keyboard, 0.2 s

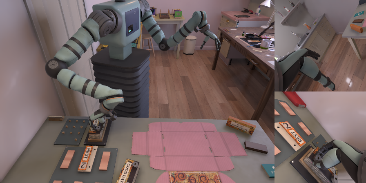R -209 619 592, 0 100 0, -100 0 -1, 15, tips 13 25 105, 20 52 106, 5 53 105. L 457 403 1066, 0 100 0, -92 0 40, 81, tips 13 10 103, 18 -89 104, 3 -90 105. Base. Camera 1519, -1 57 82, 100 3 0

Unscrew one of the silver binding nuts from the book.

R> a1 r1 q3 x14 thumb 1 -10 3 index 1 6 1 middle 0 5 2
